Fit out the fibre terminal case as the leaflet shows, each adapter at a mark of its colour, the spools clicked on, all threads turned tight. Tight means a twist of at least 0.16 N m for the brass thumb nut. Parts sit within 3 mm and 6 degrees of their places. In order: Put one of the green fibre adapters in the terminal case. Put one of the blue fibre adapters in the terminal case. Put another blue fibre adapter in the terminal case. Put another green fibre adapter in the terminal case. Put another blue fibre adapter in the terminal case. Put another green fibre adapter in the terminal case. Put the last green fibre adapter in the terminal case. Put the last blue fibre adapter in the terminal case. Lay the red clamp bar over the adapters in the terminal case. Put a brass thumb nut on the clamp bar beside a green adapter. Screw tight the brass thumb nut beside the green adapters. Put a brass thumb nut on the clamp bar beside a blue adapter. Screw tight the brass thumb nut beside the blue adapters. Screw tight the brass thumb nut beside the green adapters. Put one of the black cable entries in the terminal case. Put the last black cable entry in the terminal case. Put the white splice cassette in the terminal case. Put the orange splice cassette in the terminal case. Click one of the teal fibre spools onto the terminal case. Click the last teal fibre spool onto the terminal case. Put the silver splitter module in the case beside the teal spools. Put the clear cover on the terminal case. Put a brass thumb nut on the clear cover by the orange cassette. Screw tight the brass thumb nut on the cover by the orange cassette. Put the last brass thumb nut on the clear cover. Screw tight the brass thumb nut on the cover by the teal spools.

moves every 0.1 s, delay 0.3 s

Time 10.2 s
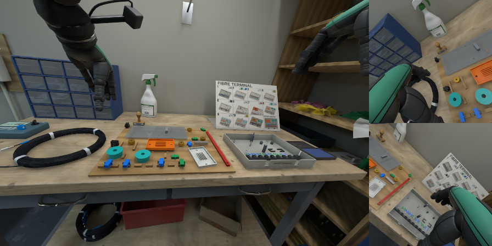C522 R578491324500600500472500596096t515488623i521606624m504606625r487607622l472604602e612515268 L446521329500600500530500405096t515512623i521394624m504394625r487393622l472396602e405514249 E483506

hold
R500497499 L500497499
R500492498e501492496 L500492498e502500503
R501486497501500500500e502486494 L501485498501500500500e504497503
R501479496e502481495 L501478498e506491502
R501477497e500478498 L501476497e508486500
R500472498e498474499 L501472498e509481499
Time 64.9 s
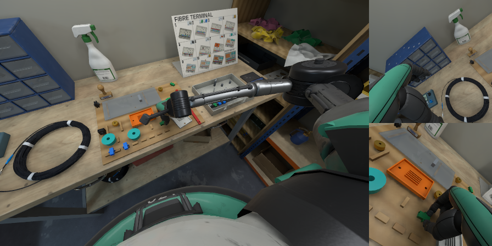C555 R478609329496600502448497585001t515537623i516559625m507545563r490542556l478542551e577547314 L382515278500600500548500412096t515512623i521394624m504394625r487393622l472396602e375524198 E482552

Rt501500500i500499500
Rt500499500i500501500
Rt500498500i500502500
Rt500498500i500502500
Rt500497500i500503500
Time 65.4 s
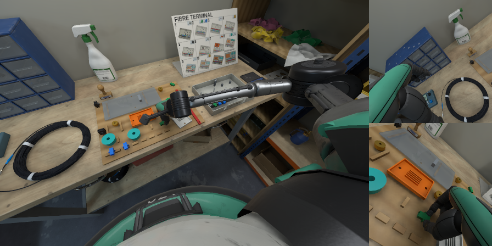C555 R477609329496600502448497585001t515536623i516559625m507545563r490542556l478542551e577547314 L382515278500600500548500412096t515512623i521394624m504394625r487393622l472396602e375524198 E482552

Rt500490500i500509500m500498503r500500503l501498503
Rt500488501i499510500m500499504r500499503l500499503
Rt500487500i499506500m500499507r500498507l500499503
Rt500490500m500500506l501497504
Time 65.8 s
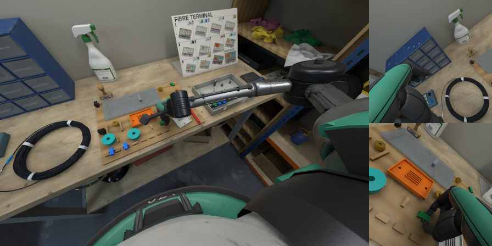C555 R477608329496600502448497585006t515533624i516563625m507545563r490542556l478542551e577547314 L382515278500600500548500412096t515512623i521394624m504394625r487393622l472396602e375524198 E482552

R500496500t500493500i500499500m500500506l501498505
R500487500t500496501m500499504r500500502e501493501
R500481500500497501500i500503500m500500502r500500502l500501503e504488501
R500482500500491501500t500501500m500500502r500500502
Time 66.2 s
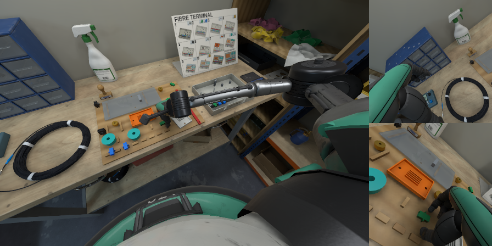C555 R478608329496600502448497585022t515520624i515571625m507544570r490540563l478539556e577547314 L382515278500600500548500412096t515512623i521394624m504394625r487393622l472396602e375524198 E482552

R499488499500485500500t500502500r500500502
R499492500500483500500
R499496500500482500500t500502500
R500498500500481500500t500501500
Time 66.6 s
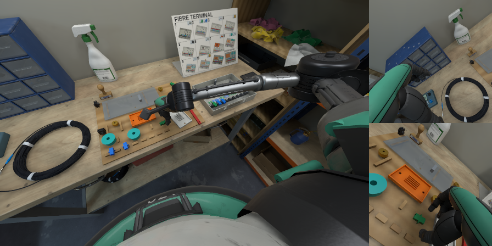C555 R477602329495600501441496580025t515518624i515573625m507543574r490540565l478539559e579543315 L382515278500600500548500412096t515512623i521394624m504394625r487393622l472396602e375524198 E482552

R499499499500481500500
R499499499500481500500
R499499500500481500500e502490500
R499499500500481500500
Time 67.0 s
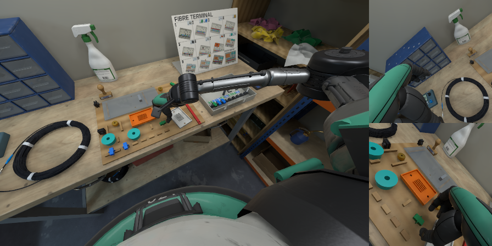C555 R477601328497600500421497562024t515520624i515574625m507544574r490540566l478539559e583540313 L382515278500600500548500412096t515512623i521394624m504394625r487393622l472396602e375524198 E482552

R499499500500481500500
R500500500500481500500
R499499500500481500500
R499500500500482500500
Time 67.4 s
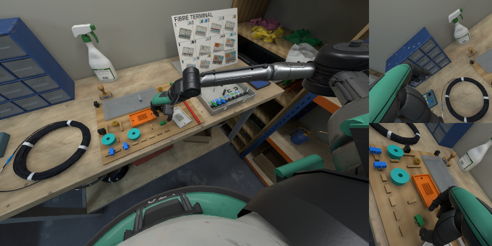C555 R477600328497600499408498538024t515520624i515574625m507544574r490540566l478539559e584537313 L382515278500600500548500412096t515512623i521394624m504394625r487393622l472396602e375524198 E482552

R499500500501482500500
R499500500501481500500
R499499500501481500500
R499500500500481500500
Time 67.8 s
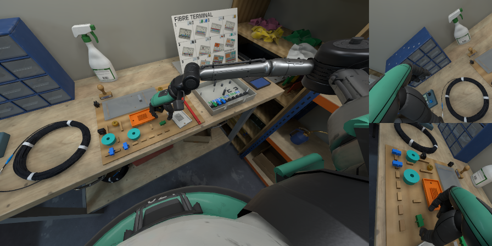C555 R476600328498600499401498512024t515520624i515574625m507544574r490540566l478539559e583536314 L382515278500600500548500412096t515512623i521394624m504394625r487393622l472396602e375524198 E482552

R499500500500481500500e490502504
R499500500501481500500
R499499500501481500500
R500501499501481500500
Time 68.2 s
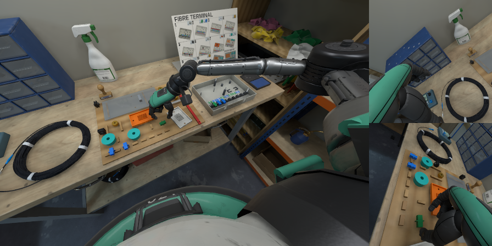C555 R476600328499600499401499485024t515520624i515574625m507544574r490540566l478539559e581537315 L382515278500600500548500412096t515512623i521394624m504394625r487393622l472396602e375524198 E482552

R499502499501481500500
R499504500501482500500
R499504500500486500500
hold
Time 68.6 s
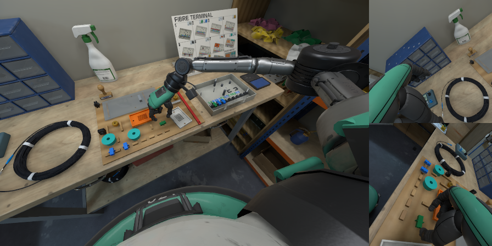C555 R476601327499600500409499458024t515520624i515574625m507544574r490540566l478539559e576539316 L382515278500600500548500412096t515512623i521394624m504394625r487393622l472396602e375524198 E482552

R500500499500498499500
hold
hold
R502506500
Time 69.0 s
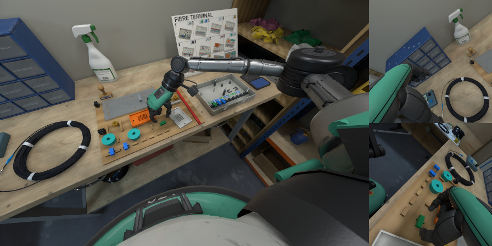C555 R475602327499600500417499444024t515520624i515574625m507544574r490540566l478539559e572541317 L382515278500600500548500412096t515512623i521394624m504394625r487393622l472396602e375524198 E482552

R503512500500501500500
R503513500
R501510500
R500510499e499501500
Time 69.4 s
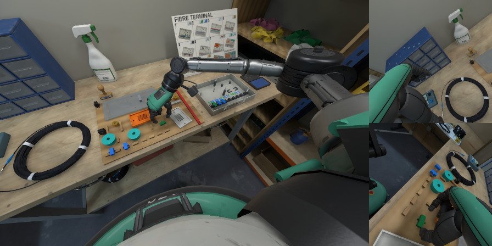C555 R476604327500600500417500444024t515520624i515574625m507544574r490540566l478539559e572542317 L382515278500600500548500412096t515512623i521394624m504394625r487393622l472396602e375524198 E482552

R500509499
R500505500
hold
Rt500503500i500498500
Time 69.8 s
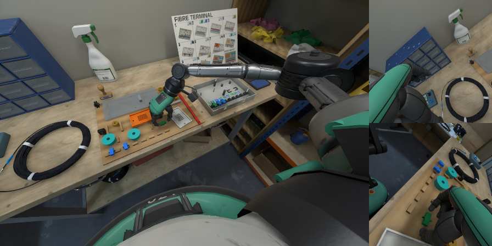C555 R476608327500600500417500445024t515520624i515574625m507544574r490540566l478539559e572543317 L382515278500600500548500412096t515512623i521394624m504394625r487393622l472396602e375524198 E482552

Rt500508500i500492500
Rt500506500i500493500
Rt500506499i501495499m500500499r500500499
Rt501513497i502490497m500500497r500500497l501500498
Rt501519495i502485495
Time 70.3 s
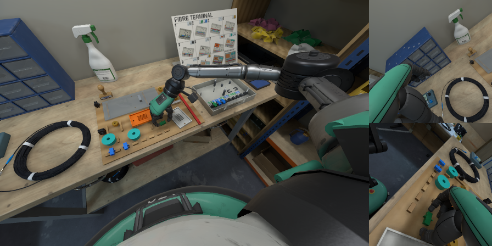C555 R476609327500600500417500445023t515520624i515573625m507544574r490540566l478539559e572543317 L382515278500600500548500412096t515512623i521394624m504394625r487393622l472396602e375524198 E482552

Rm500500497r500500497l501500497
Rm500500497r500500497
R500499500t501513497m500500497l501500498
R500495500m500500497r500500497l500500498
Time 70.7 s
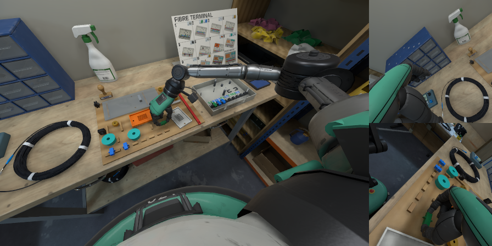C555 R476609327500600500417500444011t515528623i516564624m507544572r490540564l479540558e572543317 L382515278500600500548500412096t515512623i521394624m504394625r487393622l472396602e375524198 E482552

R500490500m500500497l500500498
R500487500
R500487500i502487497m500500497r500501497l500501498
R500491500
